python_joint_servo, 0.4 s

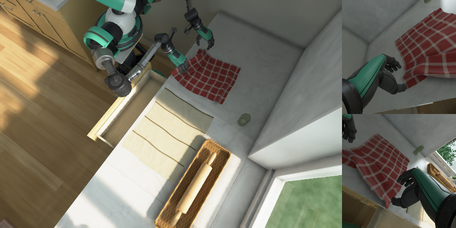R joints 105 38 -85 123 -118 92 -94, 456 -44 1012, 0 0 -100, 100 -5 0, 50, tips 15 14 125, 21 79 126, 4 79 125, -13 79 122, -28 81 109. L joints 73 56 -56 121 51 -89 59, 512 180 982, 1 0 -100, -100 -5 -1, 51, tips 15 -14 125, 21 -79 126, 4 -80 126, -13 -80 122, -28 -81 109. Torso joints 228. Base. Camera 774 -691 2082, -19 31 -93, 88 48 -2
right.servo_j([1.826, 0.665, -1.483, 2.147, -2.054, 1.614, -1.644])
right.gripper.move(0.050)
right.move_thumb(0.015, 0.014, 0.125)
right.move_index(0.021, 0.079, 0.126)
right.move_middle(0.004, 0.079, 0.125)
right.move_ring(-0.013, 0.079, 0.122)
right.move_little(-0.028, 0.081, 0.109)
left.servo_j([1.268, 0.973, -0.983, 2.119, 0.888, -1.545, 1.024])
left.gripper.move(0.051)
left.move_thumb(0.015, -0.014, 0.125)
left.move_index(0.021, -0.079, 0.126)
left.move_middle(0.004, -0.080, 0.126)
left.move_ring(-0.013, -0.080, 0.122)
left.move_little(-0.028, -0.081, 0.109)
torso.move(0.228)
base.move(0.000, 0.000, 0.000)

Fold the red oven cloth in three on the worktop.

right.servo_j([1.819, 0.598, -1.495, 1.827, -2.072, 1.500, -1.847])
right.move_thumb(0.015, 0.014, 0.124)
right.move_index(0.021, 0.080, 0.126)
right.move_little(-0.028, 0.082, 0.110)
left.servo_j([1.391, 0.815, -1.003, 1.808, 0.934, -1.490, 0.811])
left.move_little(-0.028, -0.081, 0.110)
